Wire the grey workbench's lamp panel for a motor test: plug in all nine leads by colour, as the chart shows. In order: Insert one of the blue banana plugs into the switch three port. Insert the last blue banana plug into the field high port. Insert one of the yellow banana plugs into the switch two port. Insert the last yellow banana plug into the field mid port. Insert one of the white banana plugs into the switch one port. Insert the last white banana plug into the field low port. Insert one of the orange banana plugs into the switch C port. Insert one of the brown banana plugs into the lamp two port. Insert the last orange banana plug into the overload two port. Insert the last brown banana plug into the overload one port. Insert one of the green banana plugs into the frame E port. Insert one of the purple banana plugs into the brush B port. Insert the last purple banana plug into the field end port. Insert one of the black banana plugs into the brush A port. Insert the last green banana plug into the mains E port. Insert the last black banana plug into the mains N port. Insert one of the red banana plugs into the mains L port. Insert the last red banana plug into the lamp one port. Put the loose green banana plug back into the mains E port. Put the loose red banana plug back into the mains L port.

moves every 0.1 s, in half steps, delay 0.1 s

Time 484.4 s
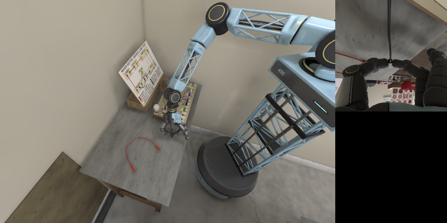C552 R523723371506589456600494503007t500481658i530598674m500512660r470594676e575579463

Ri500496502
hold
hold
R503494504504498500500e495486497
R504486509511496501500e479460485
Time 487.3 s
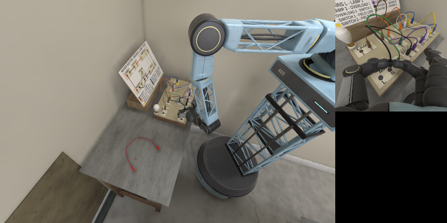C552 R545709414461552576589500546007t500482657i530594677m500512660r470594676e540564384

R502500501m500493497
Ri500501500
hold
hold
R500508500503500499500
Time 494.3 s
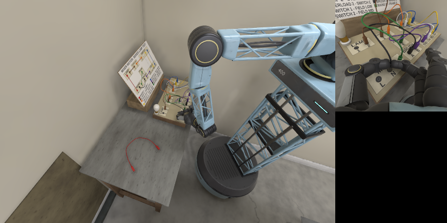C552 R544716416462549579589495546000t500486657i530597676m500509658r470596676e540572381

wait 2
R500512500t500511494i500502499m500482490r500501499
Rt500503497i500513492m500494496r500513493
R500508500t500494500i500517490m500508501r500521487
R501504498t500490501i500522485m500513502r500522486
R503498495t500490502i500516489m500514503r500516489e501504503
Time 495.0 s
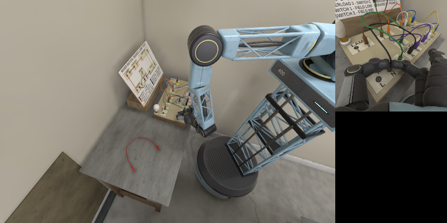C552 R544716416463549579589495546005t500484656i530610668m500512658r470610668e540572381

R505490489t500491502i500511491r500511491
R510482480t500497501m500503501
R513478471
R519468458t500501500i500503497m500499500r500504496e498480477
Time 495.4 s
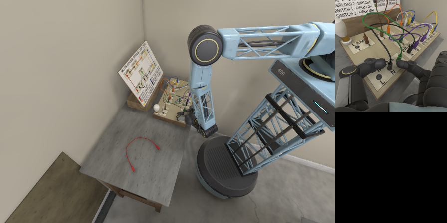C552 R545714413462549579589495546025t500475658i530622659m500523660r470622660e540570380

R523462451498500499500e498472481
R515458447493500501500e498458486
R503460445484498501500
R487468446471496503500e501428525
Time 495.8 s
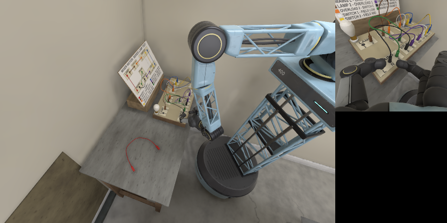C552 R549706403462552577589496546023t500476658i530622659m500522660r470622660e540561377

R471480452459494502500e506420559
R456490458449490499500e513414585
R446496457444486496500e520412602
R440500454441484493500e529418620
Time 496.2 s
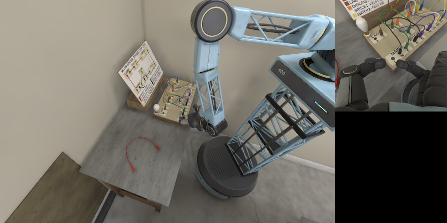C552 R543703392459571557586510550023t500476658i530622659m500522660r470622660e542545391

R438504453439480487500e537428626
R438508453442478482500e541440619
R438508453446478479500
R439510456454480477500e531470576
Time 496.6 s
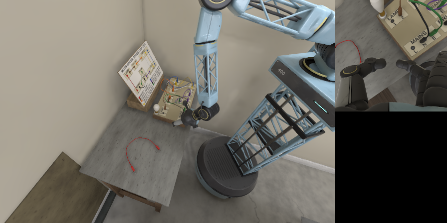C552 R531704381463591520581521554023t500476658i530622659m500522660r470622660e548533412

R444514460459480475500
R449516463464484473500
R455518466471486474500
R460518469476488477500
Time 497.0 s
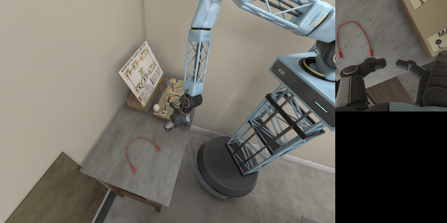C552 R521707372480598493579521558023t500476658i530622659m500522660r470622660e548530410

R464514473481490479500
R468512479485492481500
R467512477488492480500e479516359
R466516474488492478500e483534361
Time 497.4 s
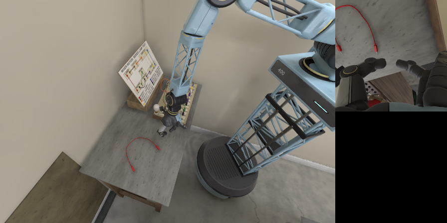C552 R515710366495598480578516561023t500476658i530622659m500522660r470622660e544531385

R463518472489492477500
R463522472489492472500
R460526469489494470500
R459532466489494468500
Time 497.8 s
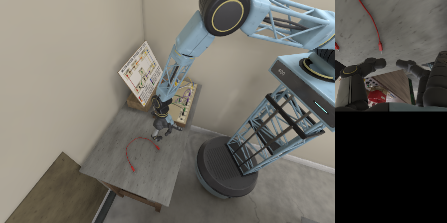C552 R508714360514595474577506564023t500476658i530622659m500522660r470622660e542544365

R462536469491494469500
R471532477495496475500
R484524487498498486500
R494514495498500495500
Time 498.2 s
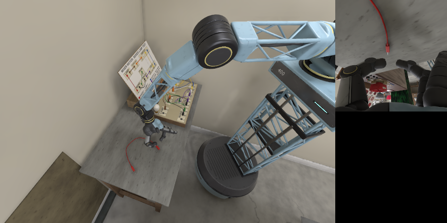C552 R502720354534589471574493566023t500476658i530622659m500522660r470622660e541563360

R498506499
R500502500
hold
hold
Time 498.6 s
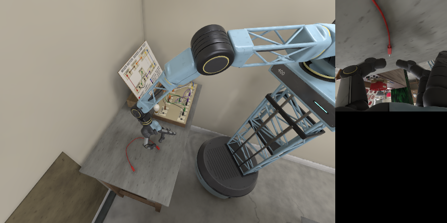C552 R502721354535589471574492566023t500476658i530622659m500522660r470622660e541565360

hold
R499512502500498500500
R500524500500494500500
R502540501500492500500
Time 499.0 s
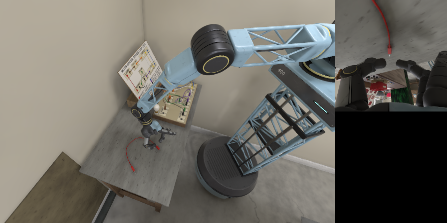C552 R502723354536589471574492567023t500476658i530622659m500522660r470622660e541567360

R500546500500492500500
R502544501
R500532500499498502500
R500520500
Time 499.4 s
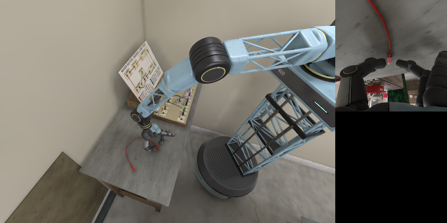C552 R502731354537589473571492570023t500476658i530622659m500522660r470622660e542576360

R500512500
R500508500i500502498
Ri500502498
Ri500503497
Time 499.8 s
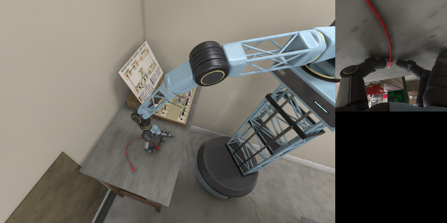C552 R502733354537589473571493570022t500477657i530623658m500522660r470622660e542577360

hold
Ri500503497
Ri500503497
Rt500498502i500503496
Ri500506494
Rt500500502i500502498m500498500r500503497
Rt500504501i500501499m500495500
Rm500495500
Rm500495500
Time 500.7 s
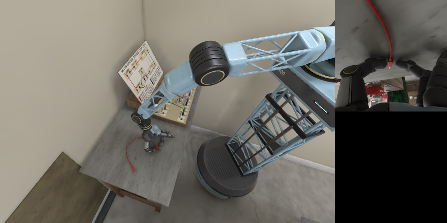C552 R502733354536589472571493570018t500478657i530625657m500520660r470621660e542577361

Rt500503501m500495500
Rm500495500
Rt500503501m500495500
Rt500503500m500499499
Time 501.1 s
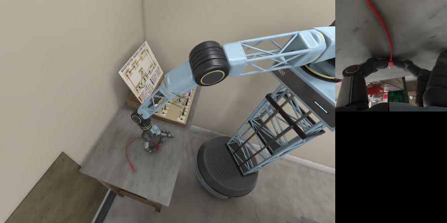C552 R501733354536589472571493570009t500481658i530624657m500514661r470621660e542577361

Rt500501499i500499500m500495497r500503497
Rt500504497i500496503m500491494r500499501
Rt500506496i500492507m500486492r500495504
Ri500490508m500488494r500493506
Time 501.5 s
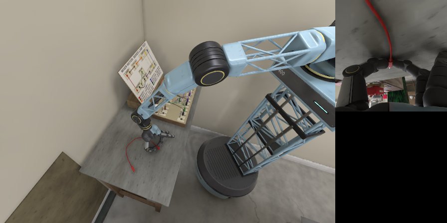C552 R502733355537589473571492570007t500482657i530622659m500512659r470619662e542578360

Rt500507497i500489509m500488494r500492506
Ri500490508r500493505
Ri500491507r500495503
Ri500490508
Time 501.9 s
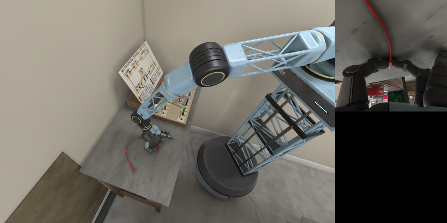C552 R502733355537589474571491570006t500482657i530620661m500512659r470607671e542578360

Ri500489509r500501499
Ri500488509
hold
Ri500490507
hold
R502500496i500492506
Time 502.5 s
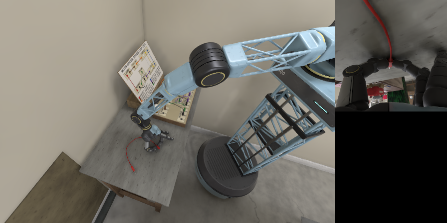C552 R502733355538589475571490570006t500482657i530619662m500512659r470603673e542578359

R502492496
R501478498
R501464498i500492506e494458512
R498454499t500506497i500492505m500490495
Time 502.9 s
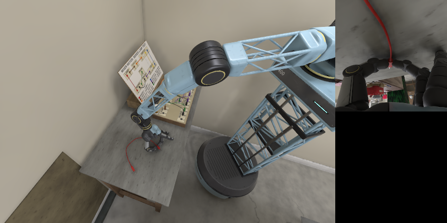C552 R502730354537589473571492570006t500482657i530613666m500512659r470603673e542573360

R500456500t500503499i500492505m500494498r500504497
R500472500i500493504m500495498
R500488500i500493504r500505497
hold
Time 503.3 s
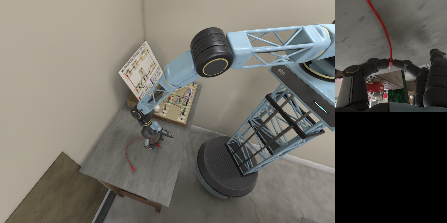C552 R502723354536589472571493570007t500482657i530604672m500512660r470602674e541566360

Ri500495502
hold
Ri500497501
Ri500496502
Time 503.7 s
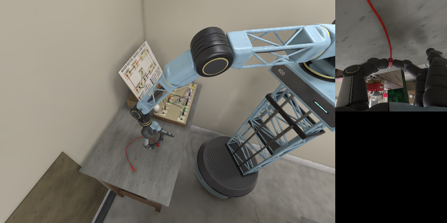C552 R502723354537589472571493570007t500482657i530598675m500512660r470607671e541566360

hold
R502500501
R506498505505500503500
R512492513509500509500
R521484520517502515500m500494497
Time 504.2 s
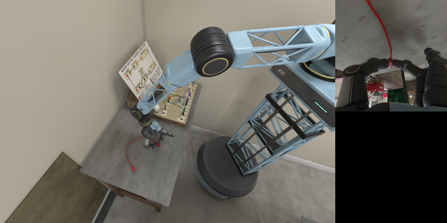C552 R502723355535590474571492570007t500482657i530595677m500512660r470607671e542563359

R531476531522504522500m500495497
R540472540530506529500t500504498m500493497
R547466549537508532500t500505498m500492496
R552464549542508532500t500506497m500491495
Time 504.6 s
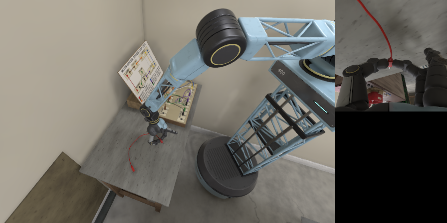C552 R508719362518598488574495567007t500482657i530595677m500512660r470607671e544545351

R551464550542506532500m500490494
R551466550543506531500t500507496m500488494
R550466552545508531500m500488493
R551468550545508531500t500508496m500487494
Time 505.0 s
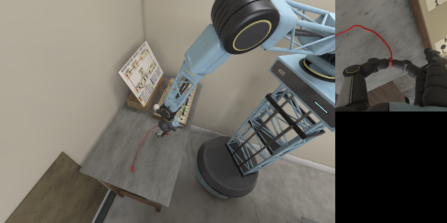C552 R517712374495599515579495561006t500482657i530595677m500512660r470608671e549532341

R551468550545508530500e531504408
R552472553545508530500e536530388
R553476551545510530500e543552371
R554482552546510528500e549580368
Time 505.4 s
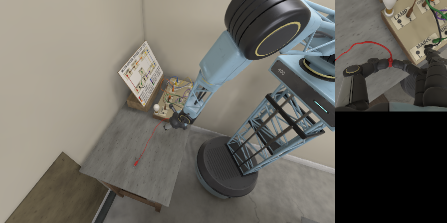C552 R527705385475587543583496556006t500482657i530595677m500512660r470608671e555535325

R551486555549508527500
R553496556547508526500
R550500552546508525500
R545510545538508522500
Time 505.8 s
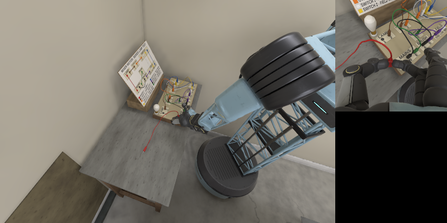C552 R536702397464564567587497550006t500482657i530595677m500512660r470608671e565555303

R534520535532506516500
R520528522521504511500
R511532510511502505500
R503526504504502502500t500507496m500489494
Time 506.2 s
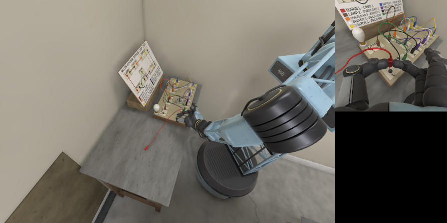C552 R542706404460547579589497546006t500482657i530595677m500512660r470608671e570571297

R504518502502502501500t500505498i500499500m500493497
R500508500t500504498m500495497
hold
Rm500494497
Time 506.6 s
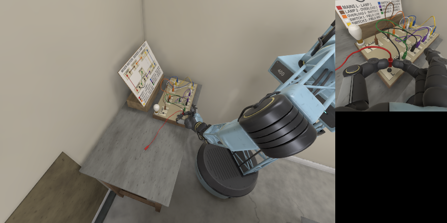C552 R542709404461546580589497545007t500482657i530594677m500512661r470608671e570574298

Ri500501500
hold
hold
R502508501
R503516499498500499500
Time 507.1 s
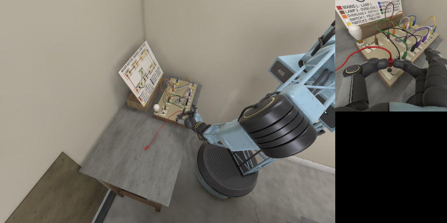C552 R542709404461546580589497545007t500482657i530595677m500512661r470608671e570574298

R502522501
R499520502
R499516502
R497512501
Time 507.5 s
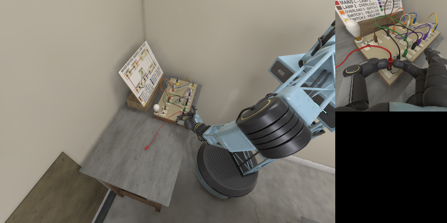C552 R542713405461546580589497545007t500482657i530595677m500512661r470608671e570578299

R499510502
R500510500
hold
hold
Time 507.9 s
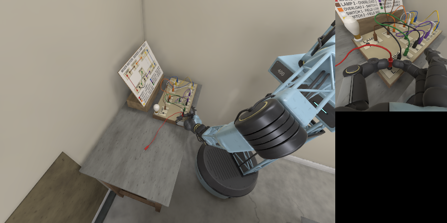C552 R542715405461546580589497545007t500482657i530595677m500512661r470608671e570579299

hold
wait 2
R500506500
R501510498
R503514499
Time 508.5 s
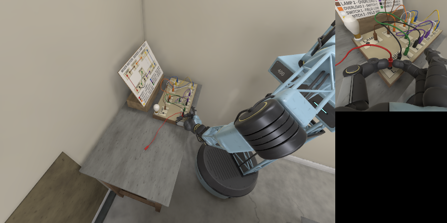C552 R542716405461546580589497545007t500482657i530595677m500512661r470608671e570580299

R501514498m500492496
Rt500505498m500491496
R500504500t500504498m500494497
Rt500505498m500492496
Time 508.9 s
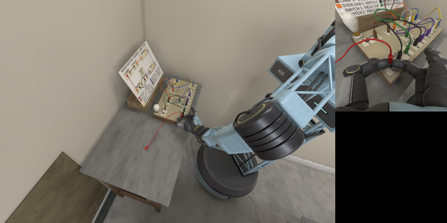C552 R542718404461546580589497545005t500483657i530595677m500511660r470608671e570581299

Rt500506497m500491495
Rt500507497m500490495
Rt500507496m500489494
Rt500508496m500488494
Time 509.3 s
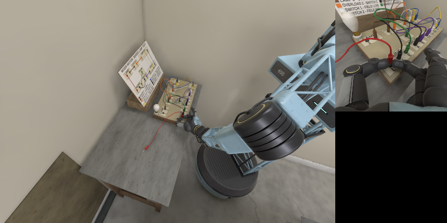C552 R543718404461546579589497545005t500483657i530595677m500511660r470608671e570581299

Rt500509495m500487493
hold
hold
R501502498
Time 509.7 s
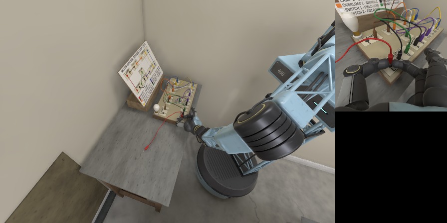C552 R543718404461546579589497545004t500483657i530595677m500511660r470608671e570581299

R502502496
R502504496
R502508496
R501508498
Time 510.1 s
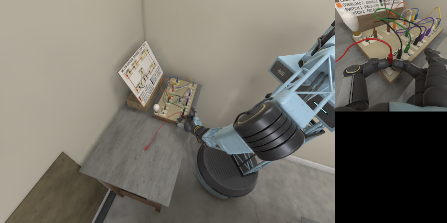C552 R543718404461546580589497545004t500483658i530595677m500511660r470608671e570582299

hold
hold
hold
hold
R500502500t500508496m500489494
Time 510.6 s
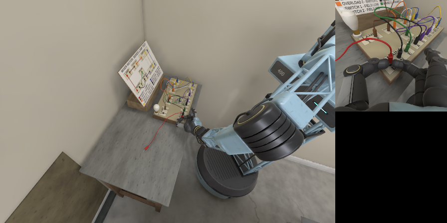C552 R543719404461546579589497545004t500483658i530595677m500511660r470608671e570582299

R500504500m500487493
R499506502t500509495
R501506503
hold
